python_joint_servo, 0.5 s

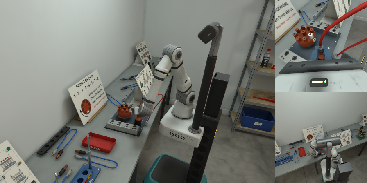R joints -67 26 133 127 -64 -21, 326 212 934, 53 -60 -60, -75 -66 1, 17. Torso joints 490. Base. Camera -206 1300 1716, 40 -79 -45, -87 -48 6
arm.servo_j([-1.165, 0.458, 2.324, 2.209, -1.109, -0.371])
arm.gripper.move(0.017)
torso.move(0.490)
base.move(0.000, 0.000, 0.000)

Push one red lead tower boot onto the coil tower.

arm.servo_j([-1.159, 0.481, 2.325, 2.197, -1.089, -0.354])
arm.gripper.move(0.000)
